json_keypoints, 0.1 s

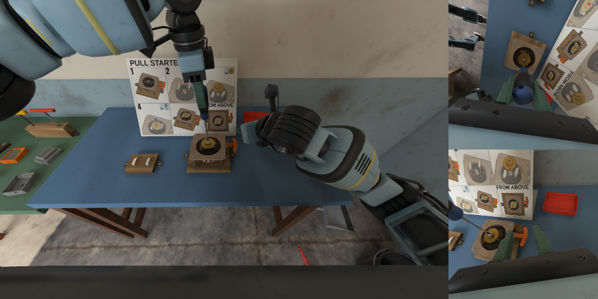R 560 -69 157, 73 29 -62, 36 -93 0, 40. L 565 60 254, 2 -8 -100, 99 13 1, 34. Base. Head 0 50. Camera 202 0 473, 64 0 -76, 0 -100 0
{"right": {"points": [471.4, -103.3, 230.5, 548.7, -41.3, 156.5, 570.4, -96.7, 156.7]}, "left": {"points": [563.5, 69.6, 373.9, 592.4, 63.7, 254.5, 538.6, 56.8, 254.1]}, "base": [0.0, 0.0, 0.000], "head": [-0.001, 0.871]}

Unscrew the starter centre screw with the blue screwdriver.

{"right": {"points": [471.7, -103.2, 230.2, 549.0, -41.1, 156.2, 570.7, -96.6, 156.4]}, "left": {"points": [565.7, 61.4, 370.3, 591.3, 63.7, 250.3, 540.1, 57.2, 250.4]}, "base": [0.0, 0.2, 0.000]}
